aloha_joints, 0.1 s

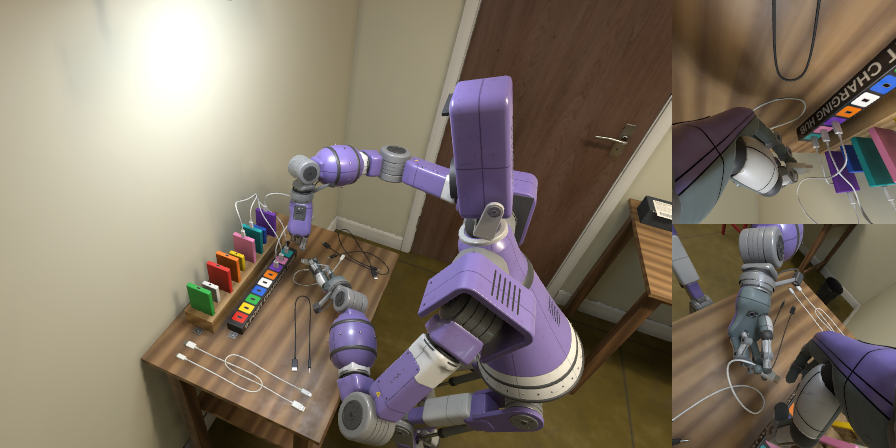R joints 112 23 -77 77 96 -88 -53, 540 -52 190, 8 -31 -95, -26 91 -33, 16, tips 17 25 106, 17 69 107, 6 44 74, -10 40 66. L joints 54 37 -60 121 7 -36 -125, 501 -27 128, 81 -54 23, 0 38 92, 0, tips 20 -43 123, 24 -59 127, 5 -46 121, -10 -43 56. Torso joints 398. Base. Camera 178 768 1049, 24 -71 -66, -92 -38 8
[0.942, 0.651, -1.049, 2.104, 0.127, -0.626, -2.180, 0.00, 0.020, -0.043, 0.123, 0.024, -0.059, 0.127, 0.005, -0.046, 0.121, -0.010, -0.043, 0.056, 1.956, 0.408, -1.348, 1.344, 1.679, -1.531, -0.918, 0.17, 0.017, 0.025, 0.106, 0.017, 0.069, 0.107, 0.006, 0.044, 0.074, -0.010, 0.040, 0.066, 0.398, 0.000, 0.000, 0.000]

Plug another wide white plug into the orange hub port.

[0.937, 0.648, -1.046, 2.105, 0.122, -0.630, -2.176, 0.00, 0.019, -0.068, 0.110, 0.020, -0.038, 0.118, 0.005, -0.041, 0.118, -0.010, -0.043, 0.056, 1.956, 0.408, -1.348, 1.344, 1.679, -1.532, -0.918, 0.17, 0.017, 0.025, 0.107, 0.017, 0.070, 0.108, 0.006, 0.044, 0.074, -0.010, 0.041, 0.065, 0.398, 0.000, 0.000, 0.000]
